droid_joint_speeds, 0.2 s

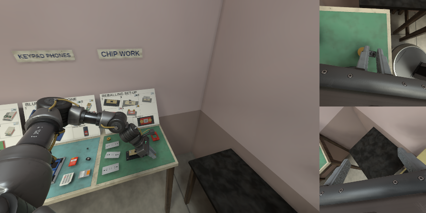R joints 96 87 -67 133 -68 -3 -48, 478 -417 293, 71 25 -66, 19 -97 -16, 110. L joints 92 56 -114 114 -35 -4 -99, 513 244 43, 26 -49 -83, -88 -47 0, 18. Torso joints 691. Base. Camera 133 37 609, 79 35 -50, 41 -91 0

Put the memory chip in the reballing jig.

[0.00, 0.00, 0.00, 0.00, 0.00, 0.00, 0.00, 0.00, -0.04, 0.12, 0.04, 0.29, -0.02, -0.53, 0.56, 0.85, 0.000, 0.000, 0.000, 0.00]
